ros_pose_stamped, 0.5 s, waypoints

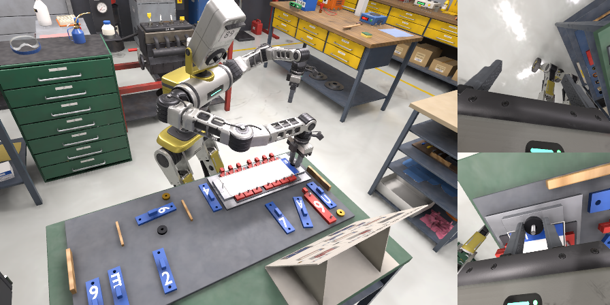R 500 68 54, -1 1 -100, 87 -50 -1, 33. L 319 398 184, 0 0 -100, 24 -97 0, 110. Base. Camera 716 -914 860, -38 68 -63, 84 54 7
right_pose: {position: {x: 0.4998, y: 0.0684, z: 0.0542}, orientation: {x: -0.866, y: -0.500, z: 0.001, w: 0.004}}
right_gripper: {position: 0.0331}
left_pose: {position: {x: 0.3191, y: 0.3984, z: 0.1844}, orientation: {x: 0.992, y: 0.123, z: -0.001, w: 0.001}}
left_gripper: {position: 0.1100}
base: {forward: 0.0000, left: 0.0000, turn_left: 0.000}

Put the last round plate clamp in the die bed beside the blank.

right_pose: {position: {x: 0.4998, y: 0.0684, z: 0.0682}, orientation: {x: -0.864, y: -0.504, z: -0.001, w: 0.000}}
right_gripper: {position: 0.0451}
left_pose: {position: {x: 0.3191, y: 0.3984, z: 0.1844}, orientation: {x: 0.993, y: 0.120, z: 0.001, w: -0.002}}
